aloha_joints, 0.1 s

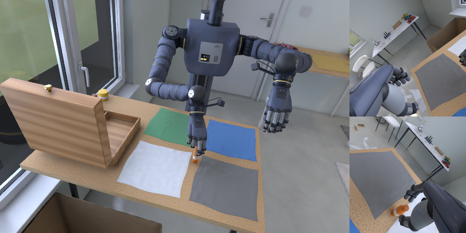R joints 57 13 -46 78 27 -82 34, 673 -62 904, 0 0 -100, 99 13 0, 39, tips 15 21 124, 24 74 125, 6 75 125, -10 40 66, -21 39 60. L joints 97 31 -80 70 74 -72 29, 702 160 1083, 0 0 -100, -98 21 0, 56, tips 15 -12 124, 21 -82 126, 4 -82 125, -12 -83 122, -28 -85 109. Torso joints 658. Base. Camera 1401 -193 1569, -81 2 -58, -4 99 9
[1.695, 0.534, -1.398, 1.227, 1.290, -1.257, 0.501, 0.58, 0.015, -0.012, 0.124, 0.021, -0.082, 0.126, 0.004, -0.082, 0.125, -0.012, -0.083, 0.122, -0.028, -0.085, 0.109, 0.994, 0.219, -0.799, 1.367, 0.463, -1.425, 0.585, 0.40, 0.015, 0.021, 0.124, 0.024, 0.074, 0.125, 0.006, 0.075, 0.125, -0.010, 0.040, 0.066, -0.021, 0.039, 0.060, 0.658, 0.000, 0.000, 0.000]

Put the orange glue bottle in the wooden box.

[1.695, 0.534, -1.398, 1.227, 1.290, -1.257, 0.501, 0.58, 0.015, -0.011, 0.124, 0.021, -0.082, 0.125, 0.004, -0.083, 0.125, -0.012, -0.083, 0.122, -0.027, -0.085, 0.109, 0.964, 0.219, -0.807, 1.353, 0.445, -1.386, 0.588, 0.42, 0.015, 0.019, 0.124, 0.023, 0.074, 0.125, 0.006, 0.074, 0.125, -0.010, 0.040, 0.066, -0.021, 0.039, 0.060, 0.658, 0.000, 0.000, 0.000]
